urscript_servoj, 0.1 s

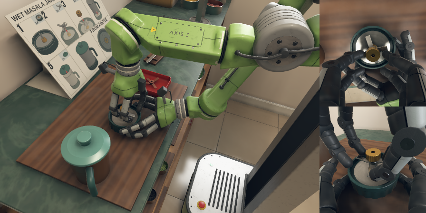R joints -63 1 44 14 66 47 17, 485 245 40, 90 36 -26, 37 -93 -1, 126, tips 18 -73 147, 18 70 148, -18 56 145, -18 -51 146. L joints 8 -26 94 21 35 -108 108, 478 250 75, 0 0 -100, -15 -99 0, 33, tips 19 25 147, 18 -24 147, -18 -24 146, -18 24 147. Torso joints 823. Base. Camera 262 664 568, 20 -67 -71, -93 -35 7
servoj([-1.1003, 0.0252, 0.7741, 0.2483, 1.1485, 0.8266, 0.2922]) # right
rq_move(0) # right
set_thumb([0.018, -0.073, 0.147]) # right
set_index([0.018, 0.070, 0.148]) # right
set_middle([-0.018, 0.056, 0.145]) # right
set_ring([-0.018, -0.051, 0.146]) # right
servoj([0.1334, -0.4546, 1.6388, 0.3686, 0.6055, -1.8805, 1.8906]) # left
rq_move(189) # left
set_thumb([0.019, 0.025, 0.147]) # left
set_index([0.018, -0.024, 0.147]) # left
set_middle([-0.018, -0.024, 0.146]) # left
set_ring([-0.018, 0.024, 0.147]) # left
set_torso([0.823])
set_base([0.000, 0.000, 0.0000])

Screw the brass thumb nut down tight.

servoj([-1.0984, 0.0325, 0.7574, 0.2447, 1.1452, 0.8231, 0.2995]) # right
set_thumb([0.018, -0.073, 0.148]) # right
set_middle([-0.018, 0.031, 0.145]) # right
set_ring([-0.018, -0.028, 0.145]) # right
servoj([0.1105, -0.4437, 1.6820, 0.2891, 0.5943, -1.8544, 2.4243]) # left
rq_move(190) # left
set_thumb([0.019, 0.024, 0.147]) # left
set_base([0.000, 0.000, 0.0001])
